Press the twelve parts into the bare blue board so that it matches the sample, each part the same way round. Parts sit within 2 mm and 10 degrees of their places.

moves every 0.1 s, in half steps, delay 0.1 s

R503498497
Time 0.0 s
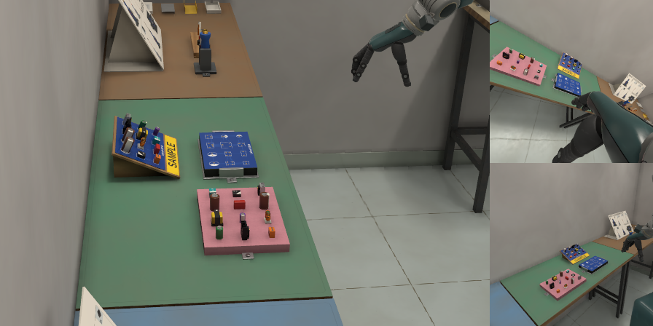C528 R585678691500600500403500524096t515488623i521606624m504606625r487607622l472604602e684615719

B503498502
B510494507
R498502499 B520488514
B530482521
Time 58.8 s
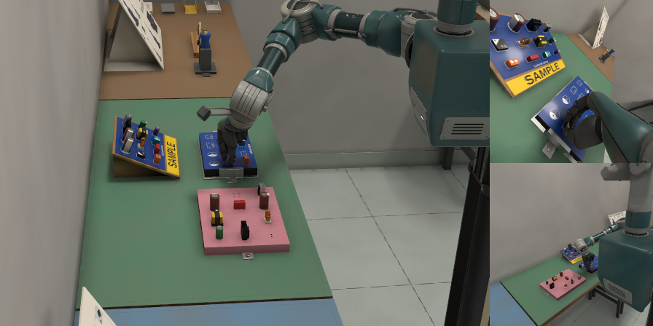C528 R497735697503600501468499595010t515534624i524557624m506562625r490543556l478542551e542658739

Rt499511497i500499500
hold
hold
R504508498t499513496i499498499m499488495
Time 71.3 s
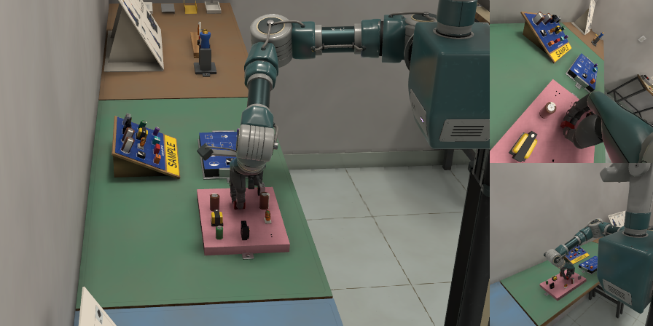C528 R504736644500600500487500599006t515535624i524556626m507557625r491540563l479539557e522658693

R503488500l500500498e498480493
R503474503500504500500r500500497l500500498e497460497
R502462510500508500500t502521492i498488495r500500497l500500498
R502454528500520500500e504436514
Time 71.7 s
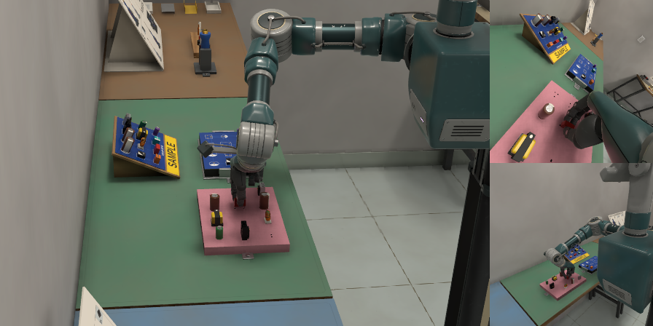C528 R504734645500600500488500599006t515536624i523556626m506557625r491540560l479539555e521653693

R504454551500534500500r499501498l500501498e508426525
R505460572500550500500e511454549
R506474586501560498500e516482571
R504486595501564498500t503521492i498489496r500501499l500501499e520500576
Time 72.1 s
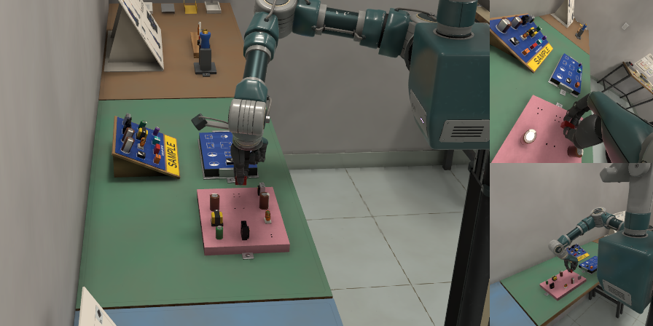C528 R505724655500600500512501599005t514536624i524556625m506557625r490540558l479540552e523641699

R506494596500566500500
R507498595500566500500
R507500595503566500500r500501499l500501499
R506500596503566500500
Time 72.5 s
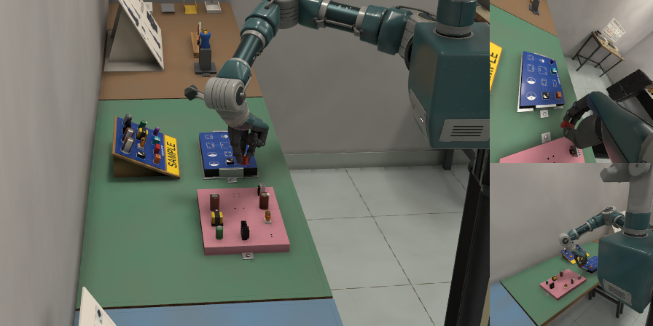C528 R505723676500600499558501582005t515536624i524556626m506557625r490541557l478541551e529641718

R507502595500566500500
R507508595500564500500
R505516590500562500500
R505522575502554501500
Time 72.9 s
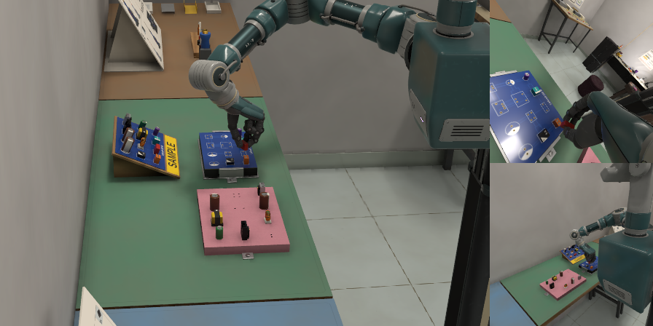C528 R506723695500600500587500549005t515536624i525556626m506557625r490542556l478542551e538644734

R504524558502542501500e527510530
R503522534500524500500
R503518515500512500500
R502512504
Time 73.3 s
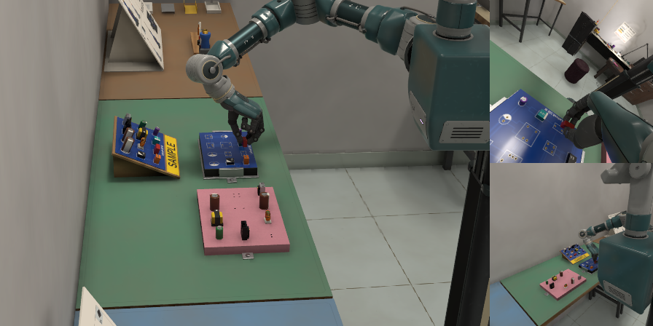C528 R507729711500600500599500514005t515536624i525556626m506557625r490542556l478542551e544647742

R503506500
R501502498
hold
R503500497
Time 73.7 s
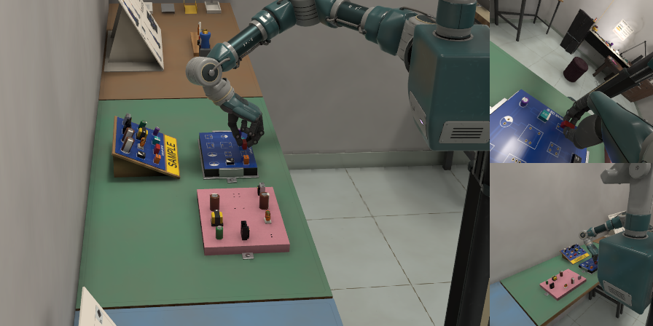C528 R507731712500600500599500512005t515536624i525556626m506557625r490542556l478542551e544648742

R503500497
hold
hold
R503502497500504500500
R503504497500508500500
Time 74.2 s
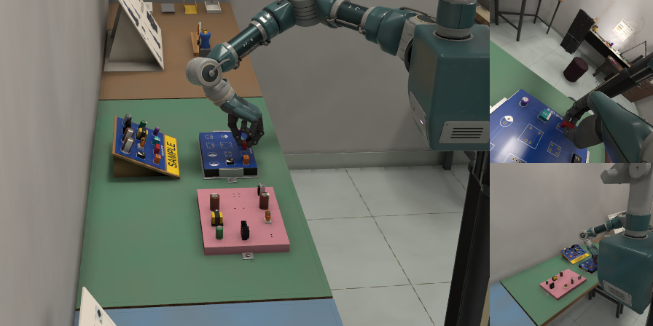C528 R507731712500600500599500512005t515536624i525556626m506557625r490542556l478542551e544648742

R501504498
R501506498
R503508497500502500500
R503508497
